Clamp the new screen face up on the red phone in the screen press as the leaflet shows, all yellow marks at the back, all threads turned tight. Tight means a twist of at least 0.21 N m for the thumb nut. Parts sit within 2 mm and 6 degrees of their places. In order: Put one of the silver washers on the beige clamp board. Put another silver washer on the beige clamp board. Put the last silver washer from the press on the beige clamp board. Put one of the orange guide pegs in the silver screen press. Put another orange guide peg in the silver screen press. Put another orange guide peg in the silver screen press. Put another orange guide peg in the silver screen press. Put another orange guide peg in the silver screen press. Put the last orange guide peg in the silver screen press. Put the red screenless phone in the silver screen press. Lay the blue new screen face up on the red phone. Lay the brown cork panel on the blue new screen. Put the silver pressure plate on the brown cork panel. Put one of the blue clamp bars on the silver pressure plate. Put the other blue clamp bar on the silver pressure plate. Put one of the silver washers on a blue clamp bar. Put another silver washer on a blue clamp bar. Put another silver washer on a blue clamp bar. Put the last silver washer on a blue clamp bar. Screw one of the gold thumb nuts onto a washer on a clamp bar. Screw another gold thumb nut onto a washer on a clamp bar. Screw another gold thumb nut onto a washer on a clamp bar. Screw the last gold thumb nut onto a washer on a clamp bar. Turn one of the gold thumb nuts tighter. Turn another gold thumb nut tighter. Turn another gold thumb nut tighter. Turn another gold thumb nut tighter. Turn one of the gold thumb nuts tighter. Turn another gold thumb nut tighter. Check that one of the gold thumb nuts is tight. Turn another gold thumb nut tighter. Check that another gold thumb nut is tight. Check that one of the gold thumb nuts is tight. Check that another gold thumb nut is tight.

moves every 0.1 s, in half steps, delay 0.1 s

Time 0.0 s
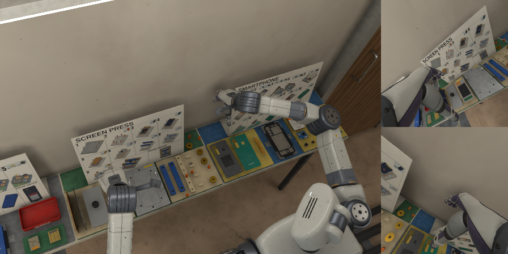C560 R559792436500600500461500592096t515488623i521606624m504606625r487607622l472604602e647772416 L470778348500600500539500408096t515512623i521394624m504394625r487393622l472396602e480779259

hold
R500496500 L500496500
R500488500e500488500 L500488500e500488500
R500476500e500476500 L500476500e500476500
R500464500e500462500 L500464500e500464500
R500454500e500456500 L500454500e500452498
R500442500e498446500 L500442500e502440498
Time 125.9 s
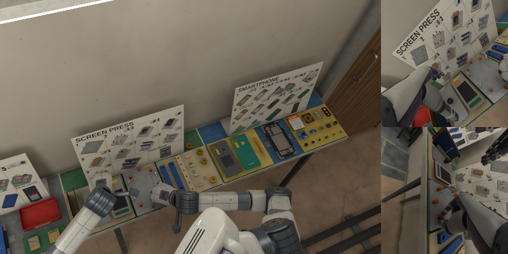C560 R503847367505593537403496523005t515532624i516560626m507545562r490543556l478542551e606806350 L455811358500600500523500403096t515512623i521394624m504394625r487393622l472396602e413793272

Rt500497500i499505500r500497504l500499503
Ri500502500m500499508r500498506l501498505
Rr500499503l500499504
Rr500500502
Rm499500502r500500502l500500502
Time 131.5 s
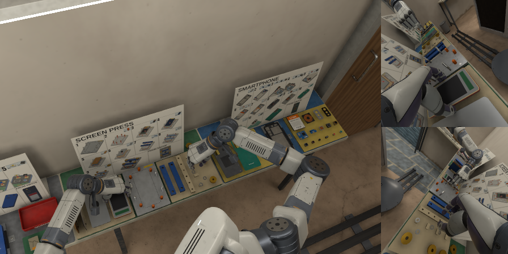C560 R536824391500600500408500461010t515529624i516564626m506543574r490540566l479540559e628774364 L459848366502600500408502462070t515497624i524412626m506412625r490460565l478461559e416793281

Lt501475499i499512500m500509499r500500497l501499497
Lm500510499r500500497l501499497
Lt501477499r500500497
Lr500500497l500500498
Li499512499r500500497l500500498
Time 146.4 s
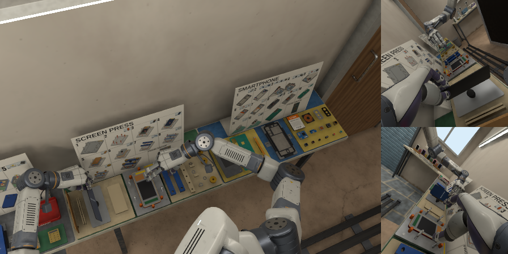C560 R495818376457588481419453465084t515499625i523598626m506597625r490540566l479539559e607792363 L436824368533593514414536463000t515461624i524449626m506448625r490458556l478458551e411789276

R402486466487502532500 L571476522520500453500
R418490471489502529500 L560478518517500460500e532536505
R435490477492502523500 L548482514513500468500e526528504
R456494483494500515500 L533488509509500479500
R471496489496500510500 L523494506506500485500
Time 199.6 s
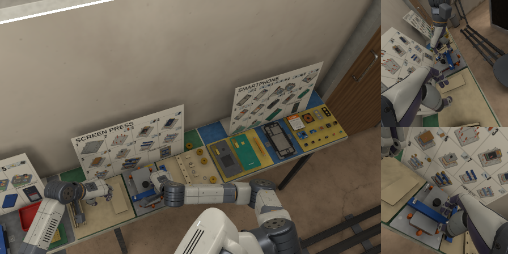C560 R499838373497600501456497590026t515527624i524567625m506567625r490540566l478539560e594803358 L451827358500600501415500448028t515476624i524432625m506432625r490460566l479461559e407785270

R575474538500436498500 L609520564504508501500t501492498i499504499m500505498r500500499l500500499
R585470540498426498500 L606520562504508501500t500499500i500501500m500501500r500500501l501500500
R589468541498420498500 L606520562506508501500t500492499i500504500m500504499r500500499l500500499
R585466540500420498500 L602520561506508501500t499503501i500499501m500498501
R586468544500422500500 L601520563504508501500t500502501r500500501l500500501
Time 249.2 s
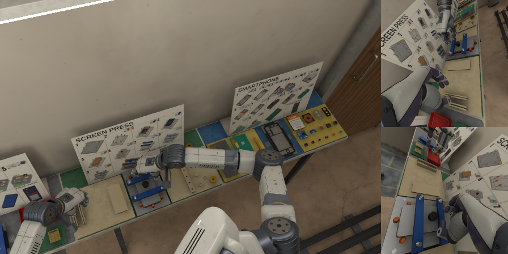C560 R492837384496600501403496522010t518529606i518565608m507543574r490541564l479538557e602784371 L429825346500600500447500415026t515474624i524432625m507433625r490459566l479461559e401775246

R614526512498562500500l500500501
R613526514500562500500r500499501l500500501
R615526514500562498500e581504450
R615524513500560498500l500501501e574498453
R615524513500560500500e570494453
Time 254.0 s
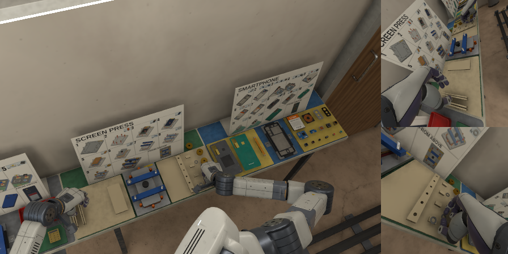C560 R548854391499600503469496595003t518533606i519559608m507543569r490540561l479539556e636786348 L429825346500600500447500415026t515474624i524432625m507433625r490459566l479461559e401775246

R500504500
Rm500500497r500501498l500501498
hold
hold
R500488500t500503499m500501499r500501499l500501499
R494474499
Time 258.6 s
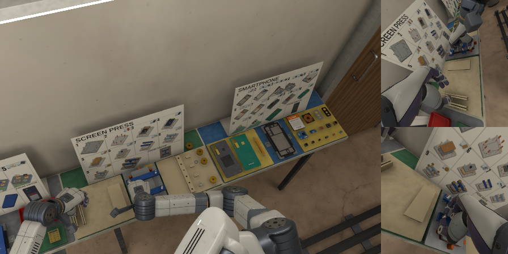C560 R478844364500600504469497595003t518533607i519558608m507544565r490542558l478541553e568808350 L429825346500600500447500415026t515474624i524432625m507433625r490459566l479461559e401775246

Rt500502499i500498499
Rt500501500i500499500
Rt500498500i500502500
Rt500496500i500504500
Rt500497500i500505500m500500501r500500501l500500501
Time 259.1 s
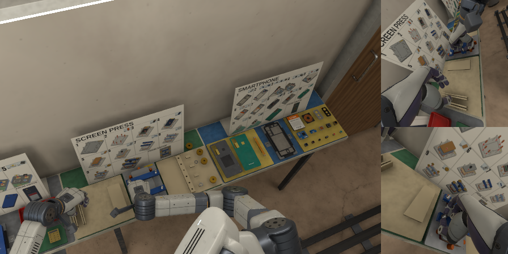C560 R478844364500600504469497595005t518532607i519559608m507544565r490542558l478541553e568808350 L429825346500600500447500415026t515474624i524432625m507433625r490459566l479461559e401775246

Rt500499500i499504500m500499505r500498503l500499503
Rt500501500i499502500m500500506r500498504l500499504
Rm500500506r500498503l500500503
Rm500500505r500500502l500500502
Rr500500502l500500502
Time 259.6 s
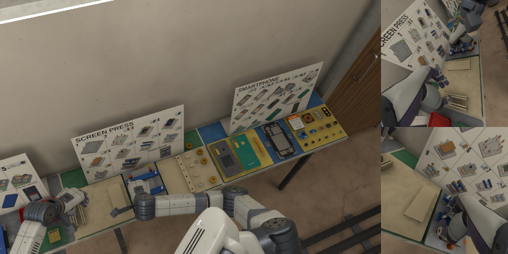C560 R478844364500600503469497595008t518530607i518563608m507544571r490539562l478540557e568808350 L429825346500600500447500415026t515474624i524432625m507433625r490459566l479461559e401775246

Rr500500502
Rt500499500i500501500r500500502
R500490500r500501502l501499502
R500476500
R504454503l501499501
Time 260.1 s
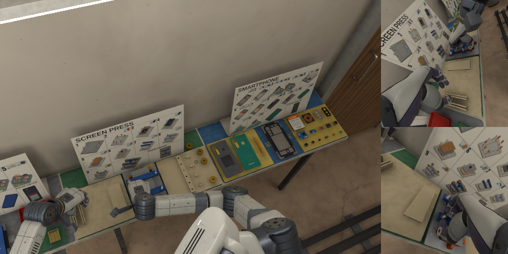C560 R478842364500600503469497595009t518530607i518564608m507543574r490540566l479539560e567808350 L429825346500600500447500415026t515474624i524432625m507433625r490459566l479461559e401775246

R511442508e500484522
R538458528500498500500e534484530
R569486550500496500500e574486530
R589510563500492500500
R593520566500492500500
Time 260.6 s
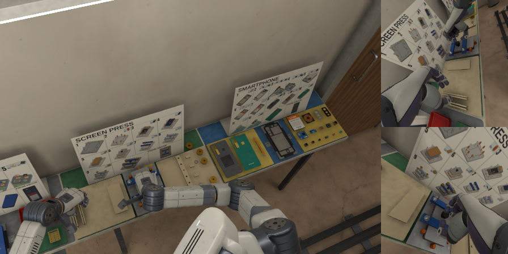C560 R488835372500600504467496594009t518530607i518564608m507543574r490540566l479539560e579805356 L429825346500600500447500415026t515474624i524432625m507433625r490459566l479461559e401775246

R591524565500492500500
R591526565500494500500e606476509
R591524565500494500500e604468509
R593524566500492500500
R591524563500492502500
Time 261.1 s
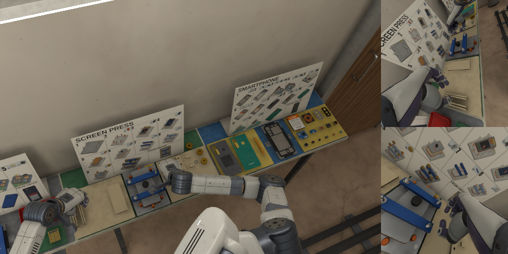C560 R510841388500600504461496592009t518530607i518564608m507543574r490540566l479539560e604799359 L429825346500600500447500415026t515474624i524432625m507433625r490459566l479461559e401775246

R591526563500492502500
R589524565500494500500
R589524565500494500500
R580520557500494500500e561458496
R567518547500494500500
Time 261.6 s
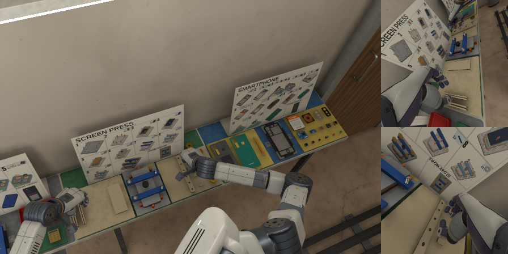C560 R531847403499600503455497589009t518530607i518564608m507543574r490540566l479539560e623790357 L429825346500600500447500415026t515474624i524432625m507433625r490459566l479461559e401775246

R546510532
R527508519
R515504510
R509504508500498500500
hold
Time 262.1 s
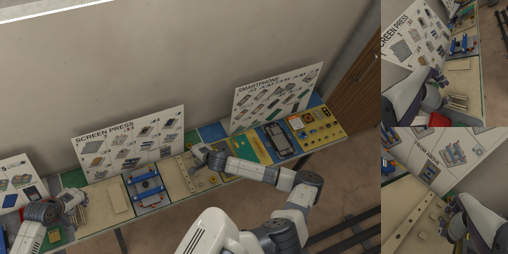C560 R538849409499600503454497588009t518530607i518564608m507543574r490540566l479539560e628786356 L429825346500600500447500415026t515474624i524432625m507433625r490459566l479461559e401775246

hold
R502500500
hold
R500500500
hold
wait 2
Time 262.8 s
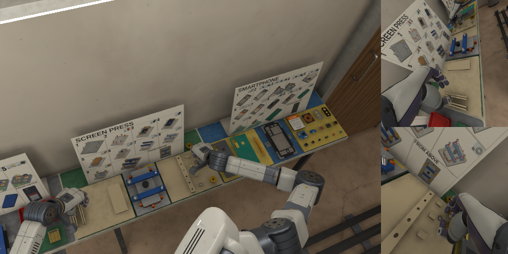C560 R539849409499600503453496588009t518530607i518564608m507543574r490540566l479539560e628786356 L429825346500600500447500415026t515474624i524432625m507433625r490459566l479461559e401775246

R500502500
R500506500
R500512500
R498514500500500502500
R498512500
R500510500
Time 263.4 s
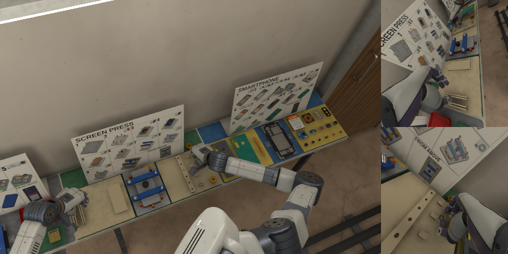C560 R538851409498600503453496588009t518530607i518564608m507543574r490540566l479539560e627787356 L429825346500600500447500415026t515474624i524432625m507433625r490459566l479461559e401775246

R500510500
R500510500
R500510500
R500510500
R500510500
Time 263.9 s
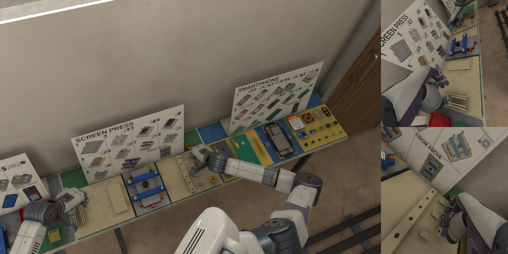C560 R539853409498600503453496588009t518530607i518564608m507543574r490540566l479539560e627788355 L429825346500600500447500415026t515474624i524432625m507433625r490459566l479461559e401775246

R500508500
R500508500
R500500500
Rt500499500
hold
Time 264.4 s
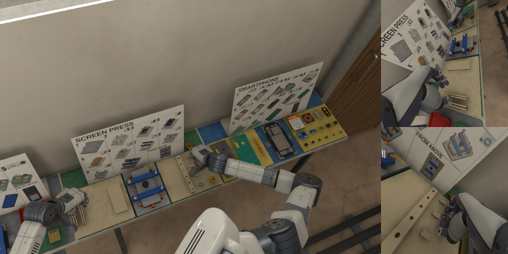C560 R539854409498600503453496588009t518530606i518565608m507543574r490540566l479539560e627788355 L429825346500600500447500415026t515474624i524432625m507433625r490459566l479461559e401775246

hold
hold
hold
Rt500505500i501495500
hold
Ri501495500
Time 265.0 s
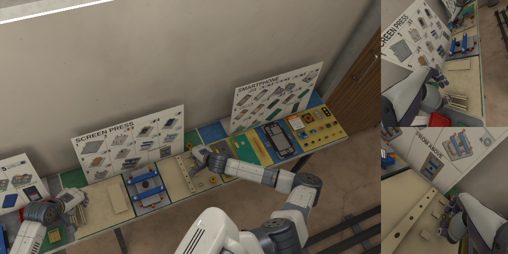C560 R539854409498600503453496588007t518531606i518562608m507543574r490540566l479539560e627788355 L429825346500600500447500415026t515474624i524432625m507433625r490459566l479461559e401775246

R500502500t500502500i500495500
Ri500495500
R500504500t500498499i500498499
Rt501501498i501497497m500500498r500500498l500500498
Rt501503498m500500497r500500497l500500497
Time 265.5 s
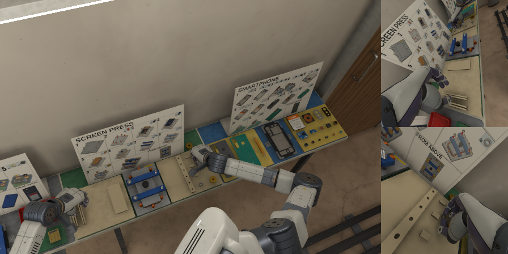C560 R538854409498600503453496588004t518532606i518558608m507543574r490540566l479539560e627788355 L429825346500600500447500415026t515474624i524432625m507433625r490459566l479461559e401775246

Rt500504499i500496499m500500497
Rm500500497r500500497l501500497
R500502500i501495498m500500497r500500497
Rm500500497l501501498
Rm500500497r500500497l500500498
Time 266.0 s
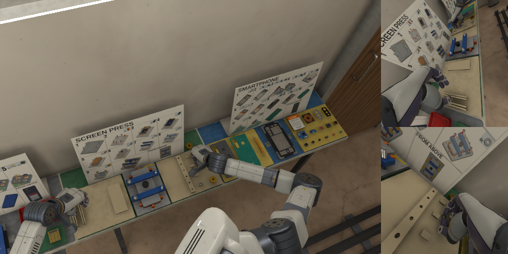C560 R538854409498600503453496588003t518533606i518558608m507544569r490540561l479539555e627788355 L429825346500600500447500415026t515474624i524432625m507433625r490459566l479461559e401775246

R500500500
R500488500m500501497r499501498l500501498
R496472497
R473466490500502500500
R447472479r500502499l500501499
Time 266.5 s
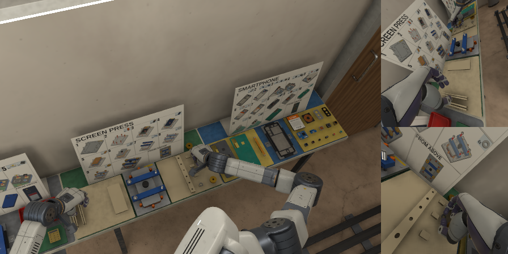C560 R538851409498600503453496588003t518533607i519558608m507545565r490541558l479541553e627787356 L429825346500600500447500415026t515474624i524432625m507433625r490459566l479461559e401775247

R418474471500502500500
R404470466500502498500
R397468461500504500500e417530523
R399470459
R397470459500502500500
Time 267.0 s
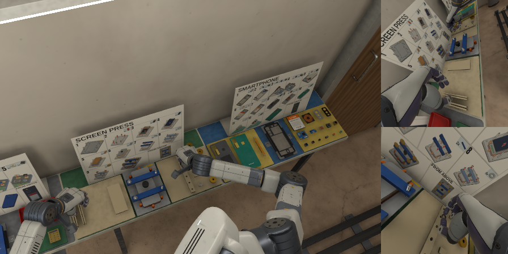C560 R518844401498600503456496589003t518533607i519558608m507545564r490542557l478542552e610795360 L429825346500600500447500415026t515474624i524432625m507433625r490459566l479461559e401775247

R401470460500502498500
R416474466
R435482475500502500500
R458494485
R477504492
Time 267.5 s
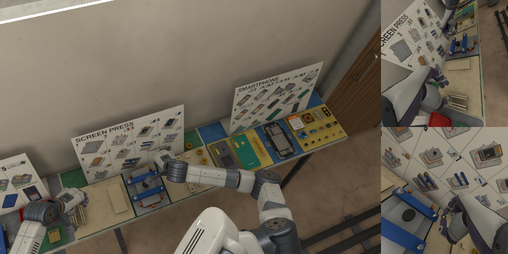C560 R498838393499600503457497590003t518533607i519558608m507545564r490542557l478542552e592799362 L429825346500600500447500415026t515474624i524432625m507433625r490459566l479461559e401775247

R494508497
R498508498
hold
hold
hold
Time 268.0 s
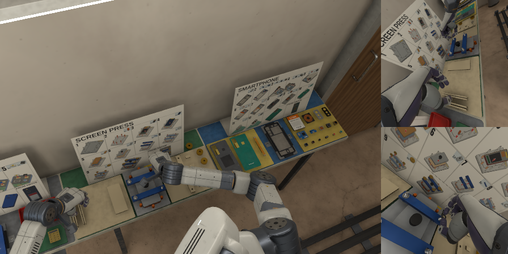C560 R496839392499600503457497590003t518533607i519558608m507545564r490542557l478542552e591800361 L429825346500600500447500415026t515474624i524432625m507433625r490459566l479461559e401775247

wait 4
R500502500500500498500e499494506
R502502500501500496500
R502504500503500496500
R500508500
R500510500
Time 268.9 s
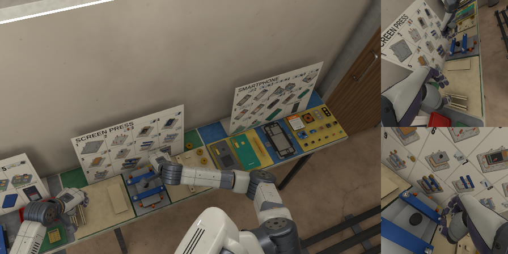C560 R496840392500600504457496590003t518533607i519558608m507545564r490542557l478542552e590799362 L429825346500600500447500415026t515474624i524432625m507433625r490459566l479461559e401775246

R500512500
R500512500
R500512500
R500512500
R500512500
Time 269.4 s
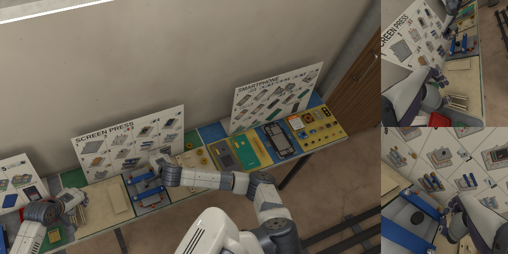C560 R496842392500600504457496590003t518533607i519558608m507545564r490542557l478542552e590800361 L429825346500600500447500415026t515474624i524432625m507433625r490459566l479461559e401775246

R500510500
hold
hold
hold
Rt500502499i500498499
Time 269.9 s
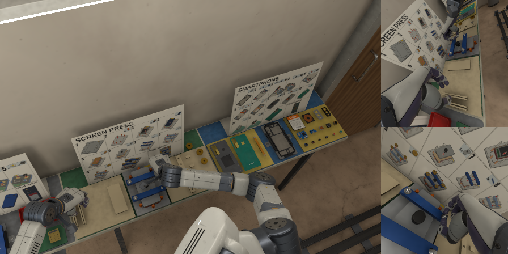C560 R496844392500600504457496590003t518533607i519558608m507545564r490542557l478542552e590800360 L429825346500600500447500415026t515474624i524432625m507433625r490459566l479461559e401775246

Rt500499500i500499500
Rt500498500i500502500
Rt500496501i500504500
Rt500498500i500505500m500500501r500500501l500500501
Ri499503500m500499505r500499504l500500503
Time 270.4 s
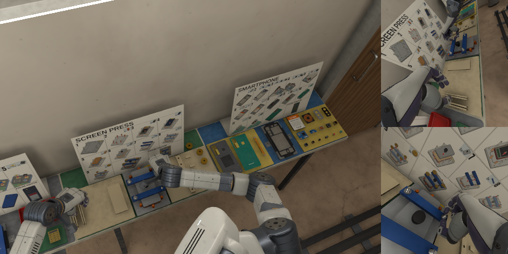C560 R496844392500600504457496590008t518530607i519562608m507545565r490542557l478542552e590800360 L429825346500600500447500415026t515474624i524432625m507433625r490459566l479461559e401775246

hold
Rm500499505r500499504
Rt500501500m499500504r500498503l501498503
Rm499500504r500499503l501498503
hold
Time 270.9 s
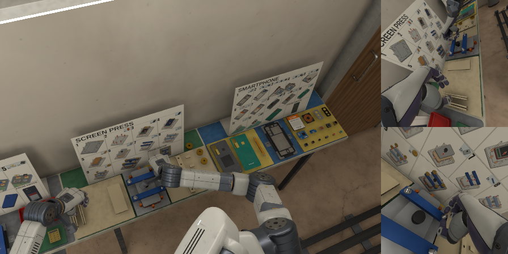C560 R496844392500600504457496590008t518531607i518563608m506543573r490540564l479540557e590800360 L429825346500600500447500415026t515474624i524432625m507433625r490459566l479461559e401775246

Rt500499500i500501500r500500502l500500502
R500490500r500500502l500500502
R504480499m500500501
R529484495
R558498489
R588510484498498500500
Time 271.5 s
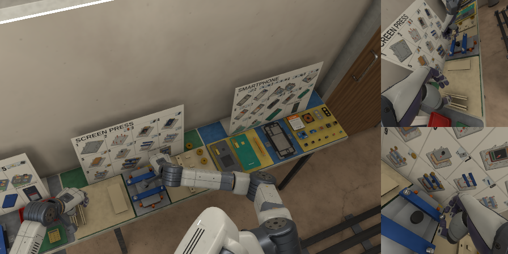C560 R499842391500600504457496590009t518530607i518564608m506543574r490540566l479539559e595800360 L429825346500600500447500415026t515474624i524432625m507433625r490459566l479461559e401775246

R601512480e604482482
R609514479498496502500e613472478
R609514477e614466472
R609514479e611460467
R607514479500498500500
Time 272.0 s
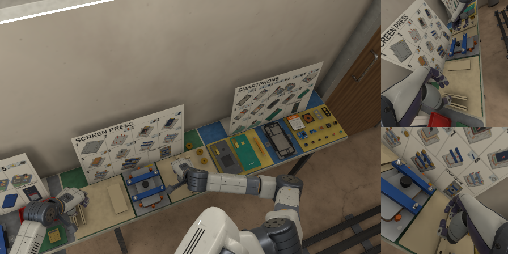C560 R524844386499600503455497589009t518530607i518564608m506543574r490540566l479539559e621793354 L429825346500600500447500415026t515474624i524432625m507433625r490459566l479461559e401775246

R590512482500496502500
R569508485
R546506491
R529504495
R514504498
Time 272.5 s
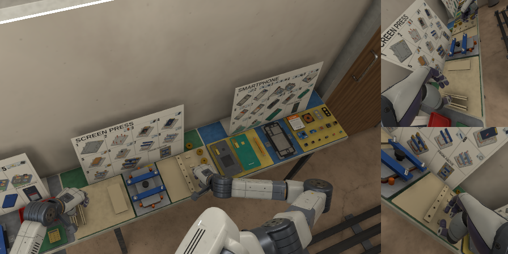C560 R541847383498600503453496588009t518530607i518564608m506543574r490540566l479539559e636785349 L429825346500600500447500415026t515474624i524432625m507433625r490459566l479461559e401775246

R510502500
hold
hold
hold
hold
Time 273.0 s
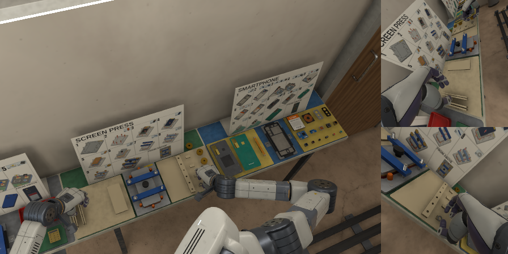C560 R543847383498600503453496588009t518530607i518564608m506543574r490540566l479539559e637784348 L429825346500600500447500415026t515474624i524432625m507433625r490459566l479461559e401775246

hold
R500510498
R500520498
R500524498
R500520500500498500500
R498514500
R500510500
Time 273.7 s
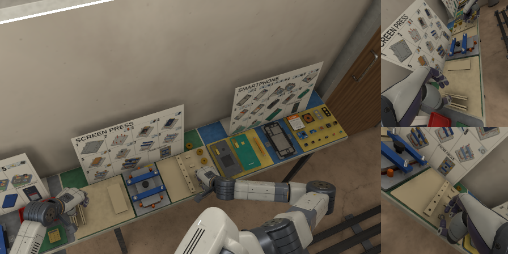C560 R543851383498600503453497588009t518530607i518564608m506543574r490540566l479539559e637786347 L429825346500600500447500415026t515474624i524432625m507433625r490459566l479461559e401775247

hold
hold
R500500500
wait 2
Rt500505500i501494500
hold
Ri501494500
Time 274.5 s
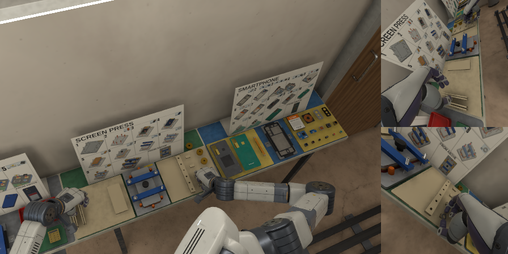C560 R543852383498600503453497588005t518532607i518561609m506543574r490540566l479539559e637786347 L429825346500600500447500415026t515474624i524432625m507433625r490459566l479461559e401775246

Ri500494500
Rt500498499i500498499
Rt500502498i500496497m500500498r500500498l500500498
Rt501503497m500500497r500500497
Rt501505498i501496498m500500497r500500497l501500497
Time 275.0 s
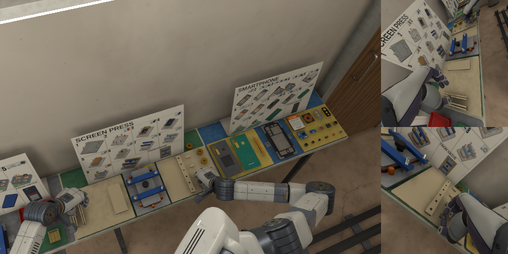C560 R543852383498600503453497588003t517532607i518558608m506543573r490540565l479540558e637786347 L429825346500600500447500415026t515474624i524432625m507433625r490459566l479461559e401775246

Rm500500497r500500497
Rt500503498m500500497r500500497l501501498
Rt500504498m500500497r500500497l500500498
R500498500
R500484500m500500497r500501498l500500498
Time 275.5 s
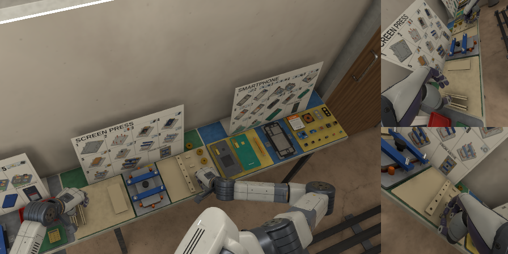C560 R543852383498600503453497588003t518533607i519558608m506543568r490540560l479540555e637786347 L429825346500600500447500415026t515474624i524432625m507433625r490459566l479461559e401775246

R494470499
R468466495500502500500
R435472488m500501499r499501498l500501499e448534524
R404472482500504500500e416552531
R387470482
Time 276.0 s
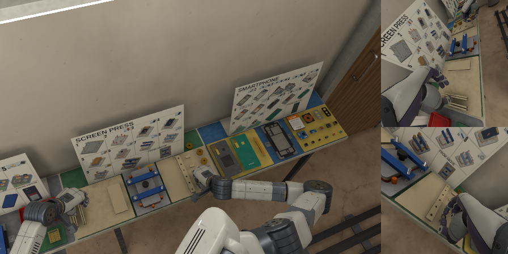C560 R536846381498600503454496589003t518533607i519558608m506544565r490541558l479541553e629791351 L429825346500600500447500415026t515474624i524432625m507433625r490459566l479461559e401776247

R382468481500504500500
R384470479
R396472479500504500500
R414476482e402524519
R441488490
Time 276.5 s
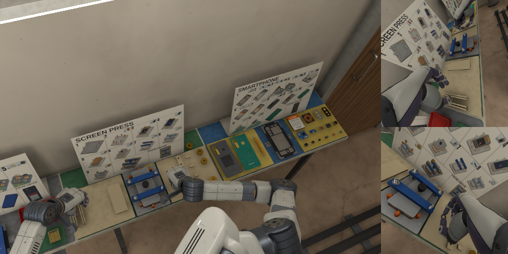C560 R509839376498600503456497590003t518533607i519558608m506544565r490542557l478541552e602802356 L429825346500600500447500415026t515474624i524432625m507433625r490459566l479461559e401775247

R466498495
R488508498
R496508499
R500506500
hold
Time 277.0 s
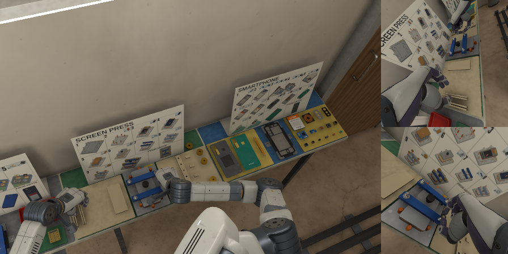C560 R503839375498600503457496590003t518533607i519558608m506544565r490542557l478541552e597803356 L429825346500600500447500415026t515474624i524432625m507433625r490459566l479461559e401776247

hold
hold
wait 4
R502502500
R502504500
R502508500
